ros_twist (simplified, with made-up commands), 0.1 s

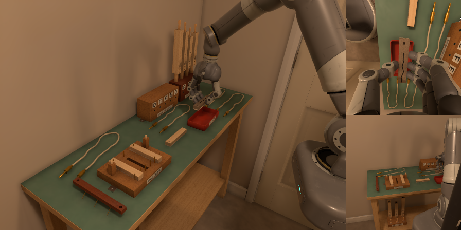R 499 -374 128, 5 -1 -100, 96 -27 5, 19, tips 0 -23 175, 30 19 178, 0 19 178, -30 19 178. Camera 379 656 626, 21 -84 -50, -96 -27 5

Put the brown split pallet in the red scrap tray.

twist: {linear: {x: -0.005, y: -0.026, z: -0.075}, angular: {x: -0.02, y: -0.05, z: 0.11}}
gripper: {position: 0.004}
thumb: {thumb_x: 0.000, thumb_y: 0.000, thumb_z: 0.000}
index: {index_x: 0.000, index_y: 0.000, index_z: 0.000}
middle: {middle_x: 0.000, middle_y: 0.000, middle_z: 0.000}
ring: {ring_x: 0.000, ring_y: 0.000, ring_z: 0.000}
